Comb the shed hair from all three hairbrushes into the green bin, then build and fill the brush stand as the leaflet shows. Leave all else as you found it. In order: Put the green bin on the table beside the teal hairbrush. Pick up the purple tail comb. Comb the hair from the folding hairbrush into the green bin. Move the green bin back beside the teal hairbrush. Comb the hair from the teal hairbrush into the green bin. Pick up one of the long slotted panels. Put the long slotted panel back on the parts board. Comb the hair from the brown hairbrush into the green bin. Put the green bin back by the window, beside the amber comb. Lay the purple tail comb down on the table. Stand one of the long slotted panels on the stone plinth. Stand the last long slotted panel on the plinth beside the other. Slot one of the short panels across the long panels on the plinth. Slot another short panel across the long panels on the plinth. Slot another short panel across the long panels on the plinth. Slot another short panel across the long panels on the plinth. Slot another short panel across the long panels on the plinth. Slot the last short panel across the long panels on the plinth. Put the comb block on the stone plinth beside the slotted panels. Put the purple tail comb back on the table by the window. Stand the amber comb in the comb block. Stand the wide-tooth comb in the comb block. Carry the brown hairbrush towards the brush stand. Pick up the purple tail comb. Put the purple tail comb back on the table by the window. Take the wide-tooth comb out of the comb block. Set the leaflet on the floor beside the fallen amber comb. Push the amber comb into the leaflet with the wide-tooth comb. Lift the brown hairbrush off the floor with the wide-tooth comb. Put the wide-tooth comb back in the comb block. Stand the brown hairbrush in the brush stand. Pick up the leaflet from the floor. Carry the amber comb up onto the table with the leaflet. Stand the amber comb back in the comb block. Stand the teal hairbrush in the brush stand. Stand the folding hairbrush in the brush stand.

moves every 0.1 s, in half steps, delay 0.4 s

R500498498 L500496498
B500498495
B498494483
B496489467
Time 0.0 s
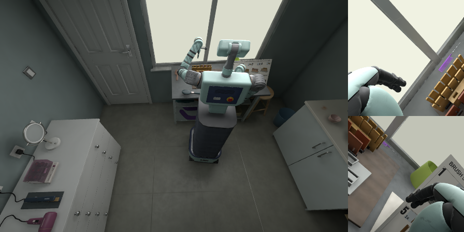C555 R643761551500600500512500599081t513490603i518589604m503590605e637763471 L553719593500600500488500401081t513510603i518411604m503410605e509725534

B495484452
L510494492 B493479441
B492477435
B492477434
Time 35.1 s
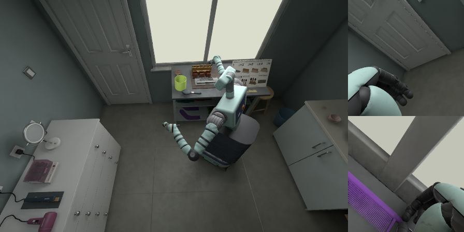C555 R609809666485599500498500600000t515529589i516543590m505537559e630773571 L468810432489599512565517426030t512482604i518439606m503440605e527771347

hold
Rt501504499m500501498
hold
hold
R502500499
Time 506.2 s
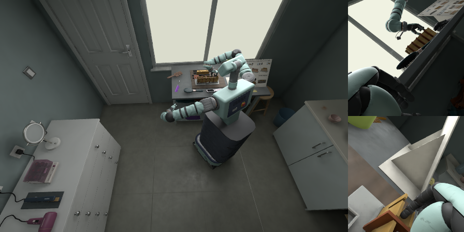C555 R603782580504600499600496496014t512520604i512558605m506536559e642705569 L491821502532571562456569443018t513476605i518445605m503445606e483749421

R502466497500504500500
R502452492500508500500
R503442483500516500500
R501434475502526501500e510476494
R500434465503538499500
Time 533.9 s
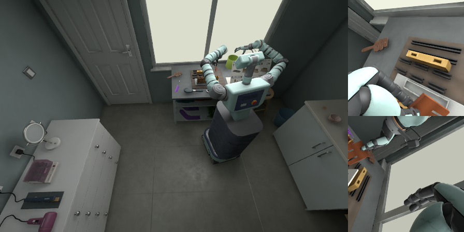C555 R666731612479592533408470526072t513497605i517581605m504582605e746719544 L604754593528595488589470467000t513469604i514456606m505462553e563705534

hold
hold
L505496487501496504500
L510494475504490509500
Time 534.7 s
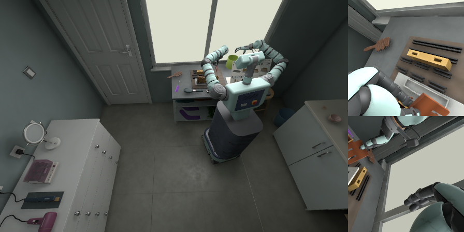C555 R666732613479592533408470526072t513497605i517581605m504582605e746719544 L606754591526596490591472469000t513469604i514456606m505462553e563705534

L518494467505470526500e567466494
L510502484503474523500e564488498
L503516497500480516500e551506501
L497524505500488510500e536516504
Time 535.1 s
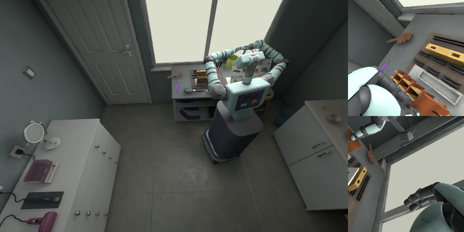C555 R666732613479592533408470526072t513497605i517581605m504582605e746719544 L610752582510599499599490487000t513469604i514456606m505462553e569698534

L496532501e521524509
L497532497500498502500
L498524498
L498514498
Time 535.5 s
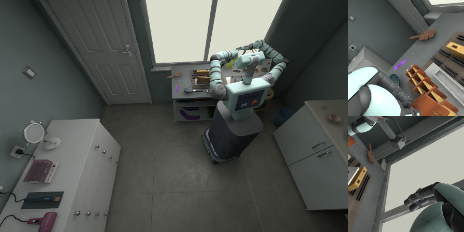C555 R667731613479592533408470526072t513497605i517581605m504582605e746719544 L612754579495600501600505505000t513469604i514456606m505462553e582694533

L499506496502500498500
hold
hold
hold
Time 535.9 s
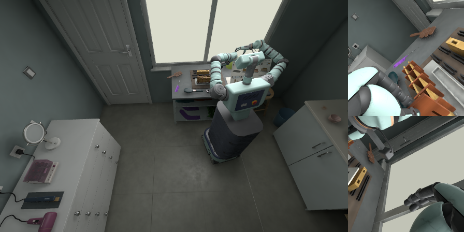C555 R666732613479592533408470526072t513497605i517581605m504582605e746719544 L612761580493600500600507506000t513469604i514456606m505462553e584698534

L498498498
L498500498500500502500t500491497
L498500498
L500502498500502502500
L500504498500502502500
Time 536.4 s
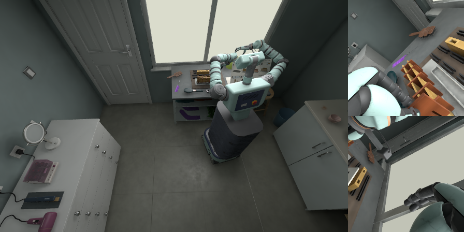C555 R666732613479592533408470526072t513497605i517581605m504582605e746719544 L612762580494600501600506506000t513469604i514456606m505462553e583699535

L498506498500500502500
L498510498
L498514498
L498520498
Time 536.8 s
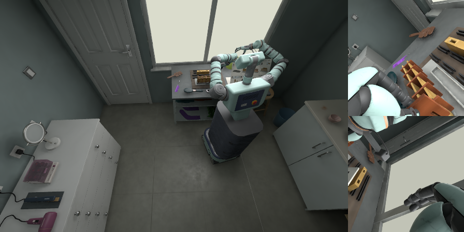C555 R666732613479592533408470526072t513497605i517581605m504582605e746719544 L612763580492600501600508505000t512469604i514456606m505462553e584700535

L498522498
L499520496
L499514496
hold
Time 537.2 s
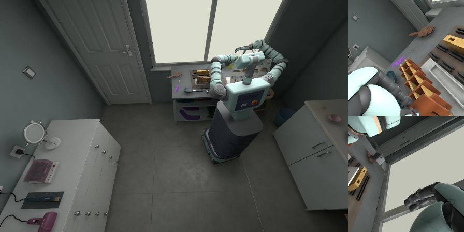C555 R666732613479592533408470526072t513497605i517581605m504582605e746719544 L612766580492600501599508506000t512469604i514456606m505462553e585701535

hold
hold
L498500498500498500500
hold
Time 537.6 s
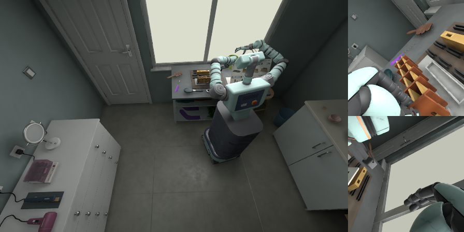C555 R666732613479592533408470526072t513497605i517581605m504582605e746719544 L612770580492600501599508506000t512469604i514456606m505462553e585705536

L498502498500496500500
L498506498500494502500
L498510498500494502500
L498512498
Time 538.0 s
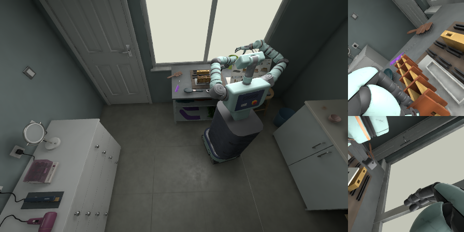C555 R666732613479592533408470526072t513497605i517581605m504582605e746719544 L612771580492600500599508506000t512469604i514456606m505462553e586705536

L497516497
L497522495
L499526496
L498526498t502491497i501508497
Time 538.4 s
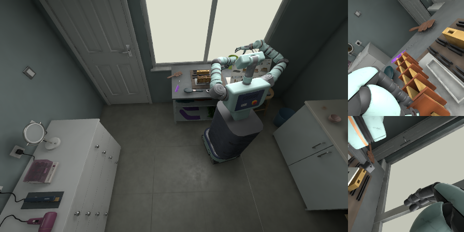C555 R667732613479592533408470526072t513497605i517581605m504582605e746719544 L612773580491600499599509510000t512469604i514456606m505462553e587707536

L498520498
L498514498
L498504498502500498500
L499498496
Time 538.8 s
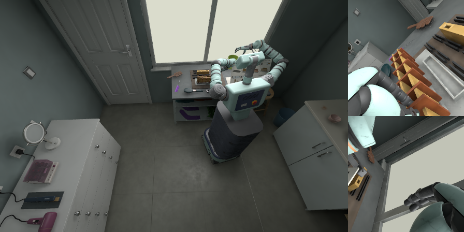C555 R666732613479592533408470526072t513497605i517581605m504582605e746719544 L612779580491600500599509510000t512469604i514456606m505462553e587711537

L499498496500500500500
L498498498
hold
Lt501494498i501507498
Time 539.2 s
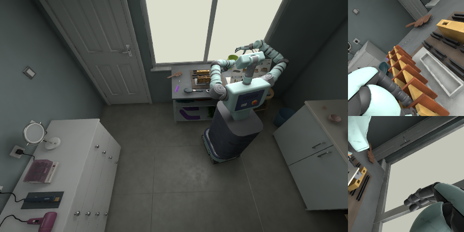C555 R667731612479592533408470526072t513497605i517581605m504582605e746719544 L612781580491600500599509510000t513468604i514456606m505462553e588713537

Lt500498499i500502499
Lt500501500i500499500
Lt500501500
Lt500501500i499497500
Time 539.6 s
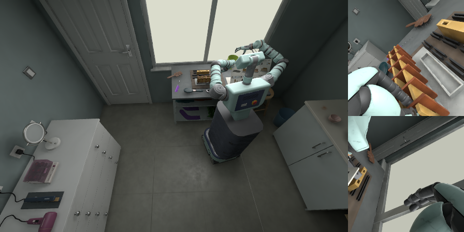C555 R667732613479592533408470526072t513497605i517581605m504582605e746719544 L612782580491600500599509510000t513468604i514456606m505462553e588713537

Lt500502500i499496500
Lt501505500i499490500m500500501
Lt500510500i498481499m500501505
Lt500507500i499487498m500500505
Lt500503500i500494499m500501506
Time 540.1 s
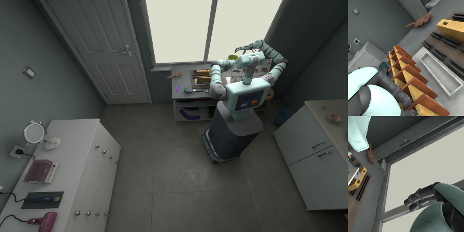C555 R666732613479592533408470526072t513497605i517581605m504582605e746719544 L612782580491600500599509510000t512471604i514456606m505462553e588713537

Li500501500m500499503
L497490497m500500502
L497480497i500502500m500500502
L496466501500504500500
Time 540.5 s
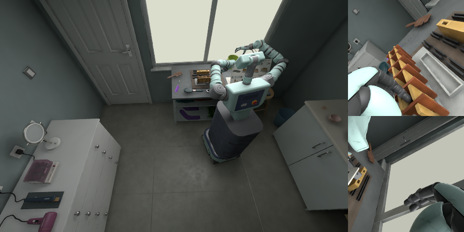C555 R667732613479592533408470526072t513497605i517581605m504582605e746719544 L612782580491600500599509510015t512479604i512441605m505463557e588713537

L490456510500508498500
L474452525499518496500m500500501e476478499
L462454541497530495500m500500501
L449464556495540493500
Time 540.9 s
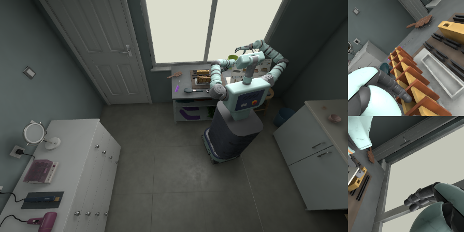C555 R666732613479592533408470526072t513497605i517581605m504582605e746719544 L612779580491600500599509510013t513479604i513443605m505463560e587712537

L440472569496548491500
L436474574496552489500
L437474572496552489500
L442476567498546491500
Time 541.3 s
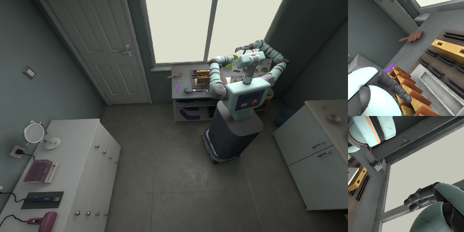C555 R666731612479592533408470526072t513497605i517581605m504582605e746718544 L606770588494600500599506492013t513479604i513443605m506463562e582706536

L450478559499542494500
L462484543499532494500
L476488525501520496500
L487494512
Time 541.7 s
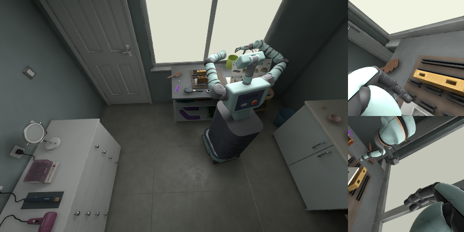C555 R666732613479592533408470526072t513497605i517581605m504582605e746718544 L593765604501600496590497456013t513479604i513443605m506463562e571704536

L496496501500502498500
hold
hold
hold
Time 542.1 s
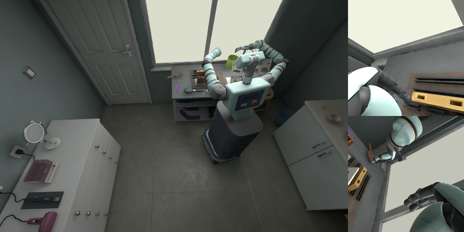C555 R666732613479592533408470526072t513497605i517581605m504582605e746718544 L586762613503600495579494439013t513479604i513443605m506463562e566706535

Lt500503501i500496501m500500504
Lt500513502i500485502m499496520
Lt500524501i502476501m497477537
Lt500527498i504476499m497457537
Lt500520497i505482497m498457523
Lm501468507
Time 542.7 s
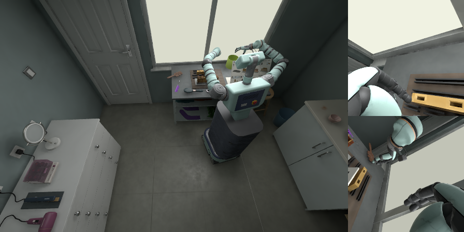C555 R666732613479592533408470526072t513497605i517581605m504582605e746718544 L586762613504600494579494438014t513479605i513442605m506463563e565706535

Lm501483500
Lm501492499
L497498497502502500500t500498501i500503501m501502500
L494500499502506500500t500492501i500509501m500510500
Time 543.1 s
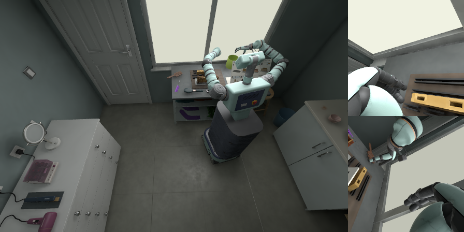C555 R666732613479592533408470526072t513497605i517581605m504582605e746718544 L586762613504600495579494438072t513506605i516415605m502427605e565706535

L490502500502512502500t500489501i500511501m500512500
L479504502503524505500t500489501i500512500m500511500e470514495
L470510504505532505500t500491500i500511500m500512500
L464514506507540506500i500510500m500505500
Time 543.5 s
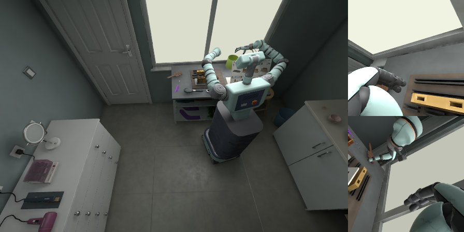C555 R667732613479592533408470526072t513497605i517581605m504582605e746718544 L586762613504600495578494438081t512510603i518411604m503412605e565706535

L461514508508546508500t500497498i500504500m500505500
L463518508507548508500t500494500i500503500m500503500
L467522509505548505500t500498500i500503499m500504499
L481530510504546501500t500499500i500501500m500502500
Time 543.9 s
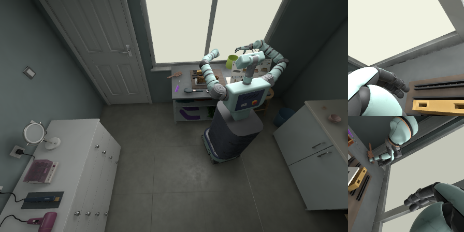C555 R667732613479592533408470526072t513497605i517581605m504582605e746719544 L582764614500600497567498426058t512497606i518426605m503426606e558708534

L497542512500544498500
L512554511497538493500t500495500i500503500m500502500
L521562509496530491500t500498500i501500500m500500499
L519558506495520493500t500498500i500501500m500501500
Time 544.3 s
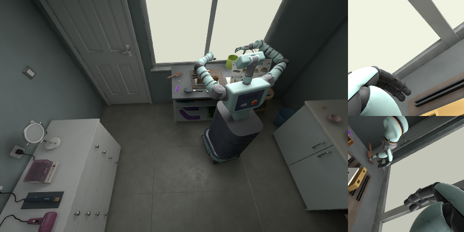C555 R666731612479592533408470526072t513497605i517581605m504582605e746719544 L574769617494600503536505407047t512492605i518432605m503432605e547711530

L512548503497512495500t500499500i500498500m500499500
L507532497
L501520496
hold
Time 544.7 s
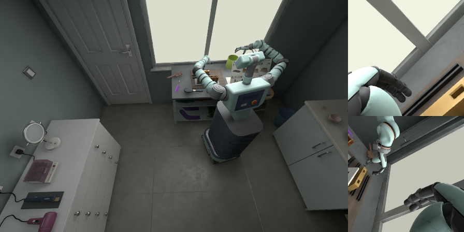C555 R666732613479592533408470526072t513497605i517581605m504582605e746719544 L576780620498600502508502400043t513490605i518434605m503434605e546721530

L499500496500500500500
hold
hold
L500500498
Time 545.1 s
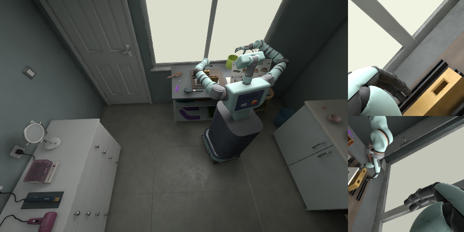C555 R666732613479592533408470526072t513497605i517581605m504582605e746718544 L578789621500600500503500400044t513489605i518433605m503433605e548727531

L500504498
L499508496
L499512496
L500514498
L500512498
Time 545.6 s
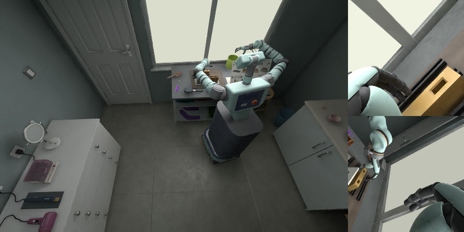C555 R666732613479592533408470526072t513497605i517581605m504582605e746718544 L578790621500600500503500400044t513489605i518432605m503433605e548727531

L500508498
L501506496
hold
hold
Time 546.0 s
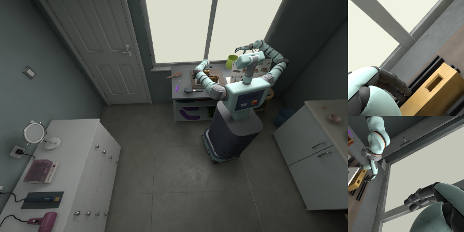C555 R666732613479592533408470526072t513497605i517581605m504582605e746719544 L578793621500600500503500400044t513489605i518432605m503433605e549729531

hold
hold
Lt500497500i500503500m500503500
Lt500495500i500505500m500505500
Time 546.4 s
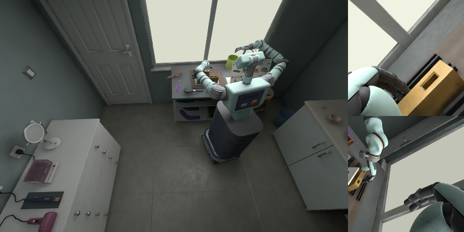C555 R666732613479592533408470526072t513497605i517581605m504582605e746719544 L579795621500600500503500400044t513489605i518432605m503433605e550731531

Lt500495500i500505500
Lt500495500i500505500m500505500
Lt500496500i500505500m500505500
Lt500495500i500505500m500505500
Lt500495500i500505500m500505500
Lt500495500i500505500m500505500
Lt500495500i500505500m500505500
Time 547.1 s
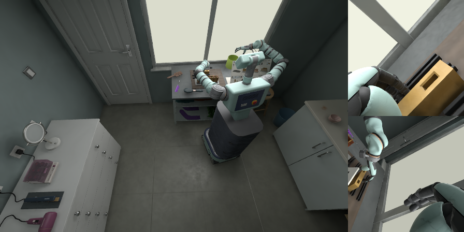C555 R666732613479592533408470526072t513497605i517581605m504582605e746718544 L579795621500600500503500400033t513484605i518438605m503438605e550731531

Lt500500499i500505500m500502500
Lt500494498i500504499
Lt501483495i499509497m500504498
Lt503473490i499514494m500508496
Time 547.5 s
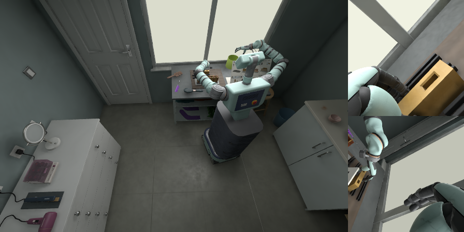C555 R666732613479592533408470526072t513497605i517581605m504582605e746719544 L579795621500600500503500400023t513479605i518443605m503443605e550731531

Lt503473490i499516494
Li500517494m501509497
Lt503474490m501509497
hold
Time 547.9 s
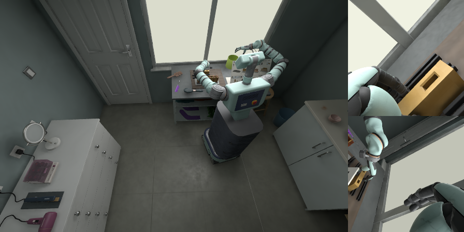C555 R666732613479592533408470526072t513497605i517581605m504582605e746719544 L579795621500600500503500400019t513477604i517446605m503445605e550731531

hold
hold
hold
hold
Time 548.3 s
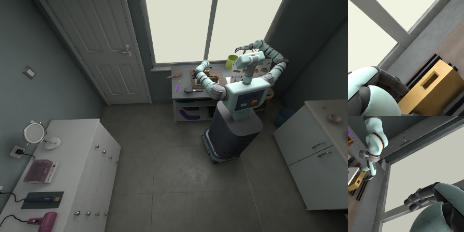C555 R666732613479592533408470526072t513497605i517581605m504582605e746718544 L579795621500600500503500400018t513477604i519446605m504445605e550731531

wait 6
L498492498
L499486496
L499474494
L501464488
L506458473
L510460455
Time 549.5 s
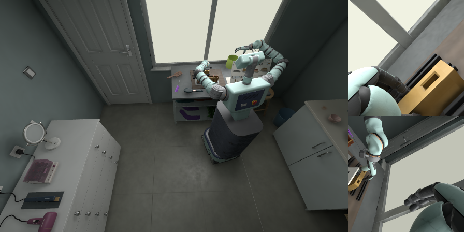C555 R666732613479592533408470526072t513497605i517581605m504582605e746719544 L579795621500600500503500400018t513477604i519446605m504445605e550730531

L516472436498500500500e459478481
L522484421
L522494419498502500500
L519500422
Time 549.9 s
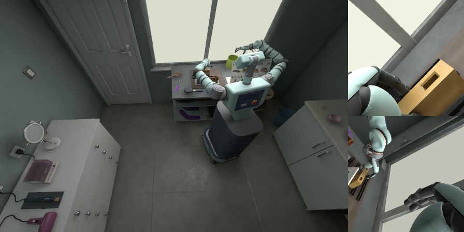C555 R666732613479592533408470526072t513497605i517581605m504582605e746718544 L579788618500600501503501400018t513477604i519446605m504445605e546726530

L515504440
L511506459
L505506477
L500502490t504474490i498517493m500510496
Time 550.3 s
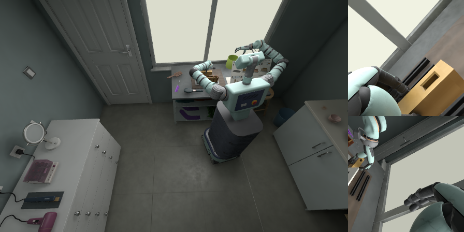C555 R666732613479592533408470526072t513497605i517581605m504582605e746719544 L584785603500600501502501400018t513477604i519446605m504445605e536720525

hold
hold
hold
hold
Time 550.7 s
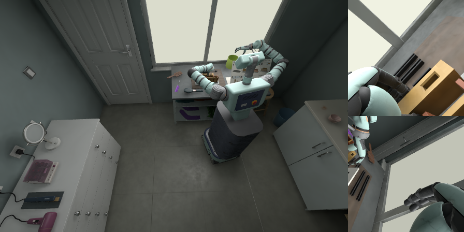C555 R666732613479592533408470526072t513497605i517581605m504582605e746719544 L586786594500600500502500400018t513477604i519446605m504445605e533720523

L500498498
L500500498
L500502500
L500502500498500502500
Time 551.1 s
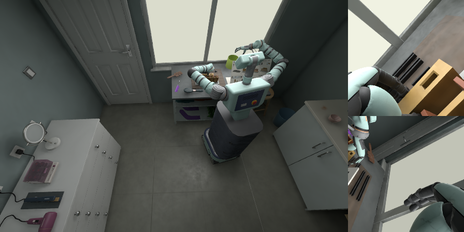C555 R666732613479592533408470526072t513497605i517581605m504582605e746719544 L586787594500600500502500400018t514477604i518446605m504446605e533720523

L498504498
L498506498
L500508498
L500510498
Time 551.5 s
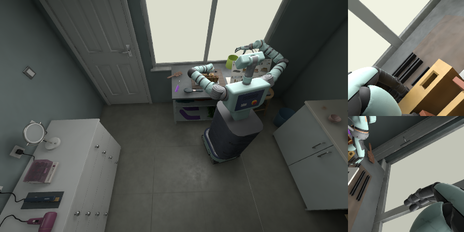C555 R666732613479592533408470526072t513497605i517581605m504582605e746719544 L586787594500600500502500400018t514477604i518446605m504446605e533720523

L498512498
L499512496
L499508496
hold
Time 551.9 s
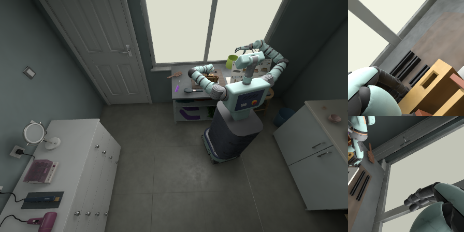C555 R666732613479592533408470526072t513497605i517581605m504582605e746719544 L586790594499600498502498400018t514477604i518446605m504446605e534721523

hold
hold
L498500498t502480493i499513495m500507497
Lt501493498i500504499m500502499
